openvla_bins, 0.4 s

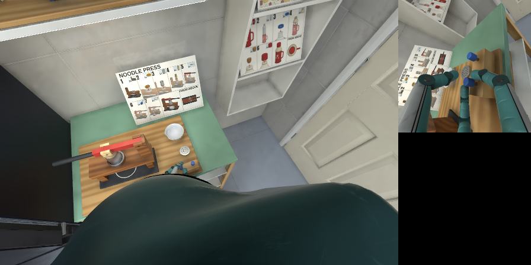R -86 164 832, 39 -57 72, -14 74 66, 28, tips 0 -23 152, 19 11 153, -19 11 152. Base. Camera 890, 0 -50 -87

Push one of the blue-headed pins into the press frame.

128 128 128 128 128 128 1 128 138 128 122 125 128 134 125 128 128 128 128
